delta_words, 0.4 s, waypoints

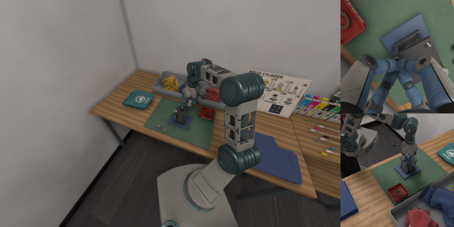R 129 562 560, -1 100 0, -99 -1 14, 5, tips 0 -12 156, 11 0 156, 0 12 156, -12 0 156. Base. Camera 734, 0 76 65, 100 0 0

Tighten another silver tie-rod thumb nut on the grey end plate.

R right 0 ccw 50 close 5t500502499i498500499m500498499r503500499 B500500500
